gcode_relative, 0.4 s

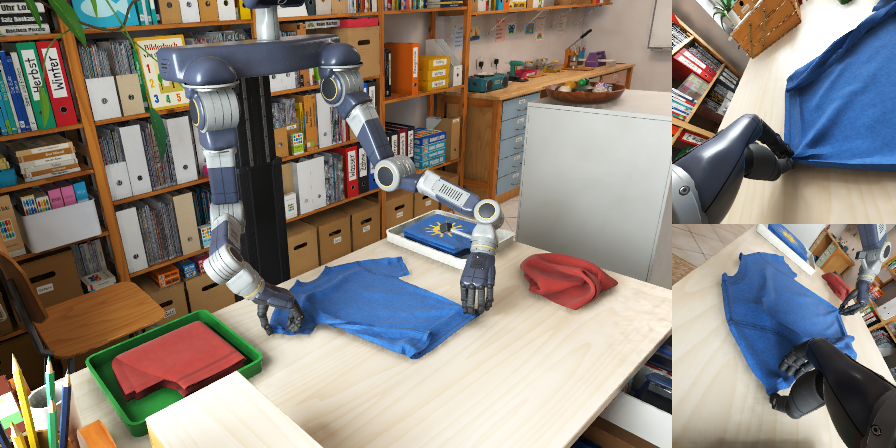R 340 -247 16, 0 0 -100, 29 96 0, 36, tips 15 22 124, 21 72 125, 4 72 125, -13 73 121, -27 75 109. L 630 118 25, 2 -4 -100, -38 92 -4, 0, tips 15 -38 126, 22 -51 126, 5 -52 126, -13 -47 122, -28 -49 109. Base. Camera 1235 -836 717, -69 61 -38, 68 74 -5

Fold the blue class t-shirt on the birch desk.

T1 G91 G1 X0.5 Y0.8 Z-0.5 A0.0 B0.0 C0.0 S24.6
T1 M100 (thumb) 0.2 6.7 0.7
T1 M100 (index) 0.0 -5.3 0.0
T1 M100 (middle) -0.1 -7.0 0.1
T1 M100 (ring) -0.1 -7.0 -0.8
T1 M100 (little) -0.1 -7.2 0.0
T2 G91 G1 X-0.4 Y0.1 Z0.3 A0.0 B0.0 C0.0 S0.1
